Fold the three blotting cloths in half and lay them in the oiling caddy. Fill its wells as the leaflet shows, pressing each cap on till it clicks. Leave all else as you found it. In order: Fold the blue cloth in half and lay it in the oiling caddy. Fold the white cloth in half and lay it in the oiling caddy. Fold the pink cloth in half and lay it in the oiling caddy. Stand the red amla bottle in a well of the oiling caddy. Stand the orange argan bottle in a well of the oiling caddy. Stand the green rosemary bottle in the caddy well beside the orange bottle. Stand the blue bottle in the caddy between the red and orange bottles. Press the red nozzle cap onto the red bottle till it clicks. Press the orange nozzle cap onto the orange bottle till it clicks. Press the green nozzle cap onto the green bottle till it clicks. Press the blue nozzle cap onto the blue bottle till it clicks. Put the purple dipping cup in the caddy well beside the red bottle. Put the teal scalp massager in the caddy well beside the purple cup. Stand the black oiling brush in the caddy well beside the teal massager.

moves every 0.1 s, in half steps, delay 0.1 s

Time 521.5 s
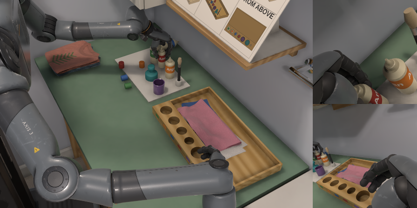C544 R524704409450564559571491570050t516514624i527580624m506580625r484580621e445661366 L501727569501600500406501465024t517475624i525434625m506434624r487459557e389685555

L485452494508500482500
L477450488509500478500
L469452481509502478500
L464456472507502477500
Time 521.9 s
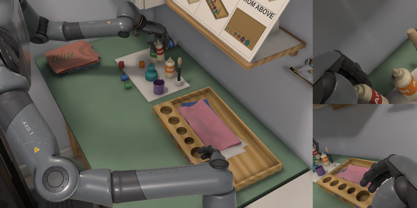C544 R524704409450564559571491570050t516514624i527580624m506580625r484580621e445661366 L498716567515599506408516465024t517475624i525434625m506434624r487458557e381686554

L460462460507504477500
L463472452507504483500
L471488449503504493500
L483498447499504502500
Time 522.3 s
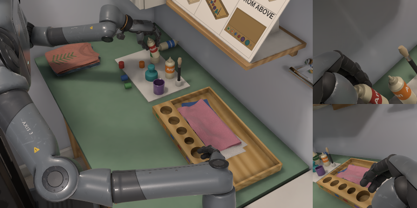C544 R523703409450564559571491570050t516514624i527580624m506580625r484580621e445661366 L490708559529595510410531469024t517475624i525434625m506435624r487458557e368689549

L492502440498504506500
L497502434497504507500e510506487
L501502429497504507500
L506500427499504508500
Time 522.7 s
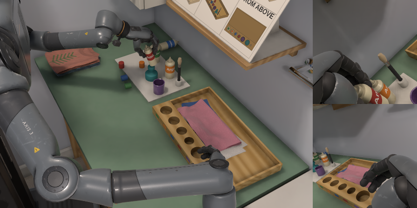C544 R524704409450564559571491570050t516514624i527580624m506580625r484580621e445661366 L488708545526596508408527471024t517475624i525434625m506435624r487458557e367690545

L511500427499504508500
L516500429497504507500
L519502434498504506500
L520502437498506506500
